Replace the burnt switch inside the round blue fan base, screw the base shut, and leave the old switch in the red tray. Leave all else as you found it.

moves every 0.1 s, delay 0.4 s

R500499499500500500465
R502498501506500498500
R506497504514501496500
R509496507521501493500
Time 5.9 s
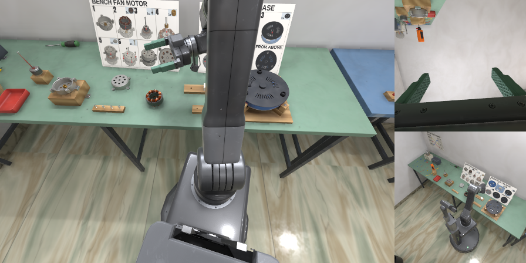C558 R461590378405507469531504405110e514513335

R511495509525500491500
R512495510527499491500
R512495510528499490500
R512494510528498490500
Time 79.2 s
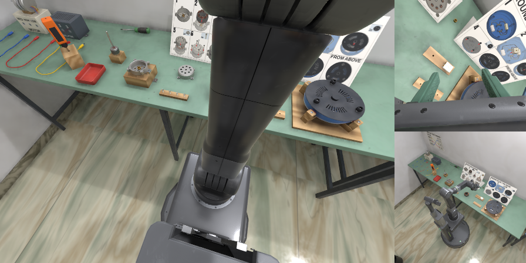C558 R573585391529582549575449541075e513504287

B500457500
B500464500
B500470500
B500477500
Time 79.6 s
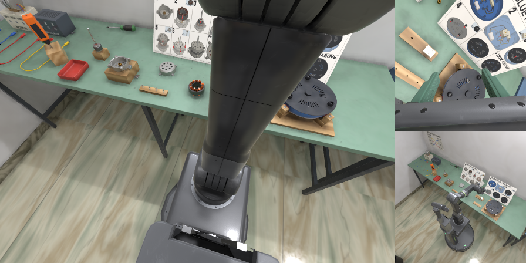C558 R573585391529582549575449541075e513504287

B500484501
B500491500
hold
hold
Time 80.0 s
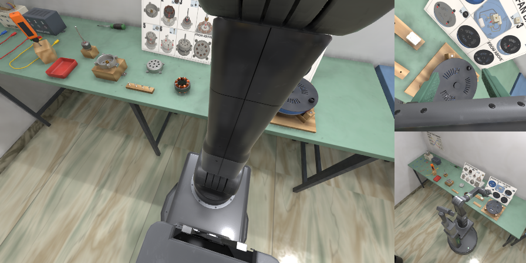C558 R573585391529582549575449541075e513504287

hold
hold
hold
R507511498493495500471
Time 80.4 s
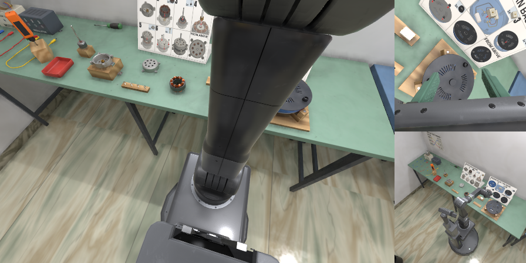C558 R573585391529582549575449541075e513504287

R515524496487489500500
R521533496482484500500
R524536495480481501500
R525538494480480502500
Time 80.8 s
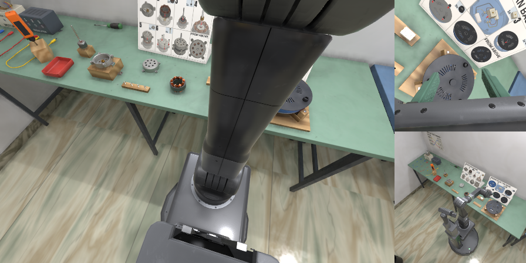C558 R574585390529582549575449542075e513504287

R524538493480480503500
R524537493481479505500
R523535494482479506500
R520529494486482505500
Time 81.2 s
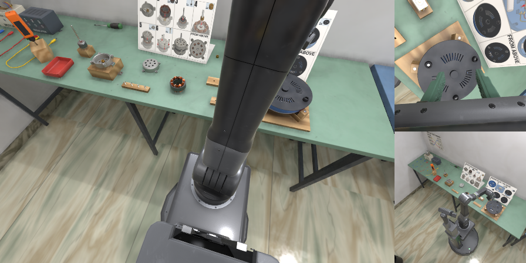C558 R583600388518594530561466571046e520504302

R514521495490487504500
R507511497494493503500
hold
hold
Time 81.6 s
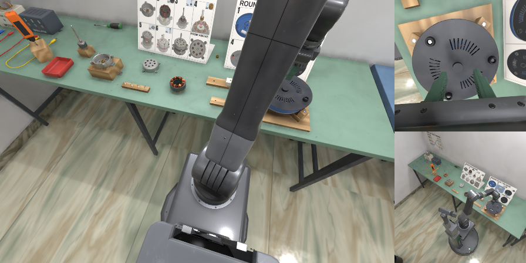C558 R593616385504600507537492593046e533510321

hold
hold
hold
R499499499
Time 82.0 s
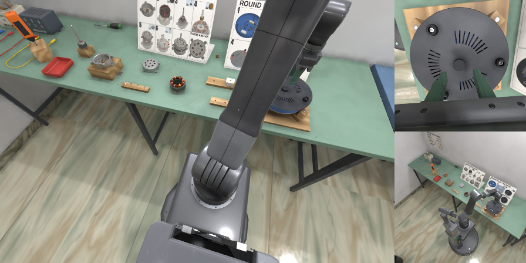C558 R596620384499600499528501596046e539514329

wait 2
R499509498500500499500
R499518498
R499520498
R499517498
R499514499
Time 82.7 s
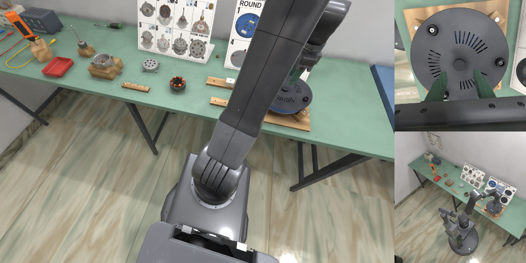C558 R596620384500600500529500596046e539514329

R499511499
R499507499
R499504499
R499503499
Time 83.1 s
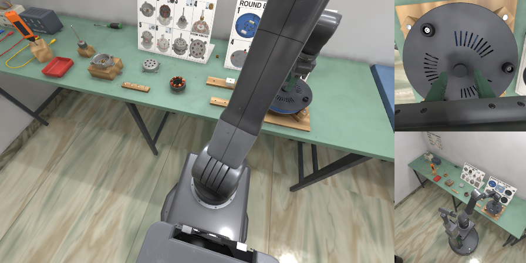C558 R596629384500600499529500596046e541515331

R499503499
hold
hold
hold
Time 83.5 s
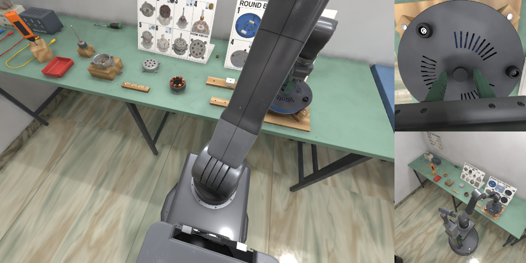C558 R596632384500600500529500596046e542516333

R500500499501500500460
R500500499501500500460
R499499499500500500460
hold
R499499500500500500464
